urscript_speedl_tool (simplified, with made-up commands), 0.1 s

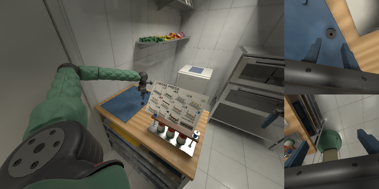R 567 341 218, 0 100 0, 74 0 -67, 110. L 3 540 743, 0 100 -1, 18 -1 -98, 45. Base. Head 42 34. Camera 1541, 0 57 82, 100 0 0

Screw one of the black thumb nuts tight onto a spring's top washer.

right: speedl(in_tool([0.000, 0.000, 0.000, 0.00, 0.00, 0.00]), a=5)
right: rq_move(0)
left: speedl(in_tool([0.001, -0.004, 0.069, 0.00, 0.00, 0.00]), a=5)
left: rq_move(151)
set_base([0.000, 0.000, 0.00])
set_head([0.00, 0.00])
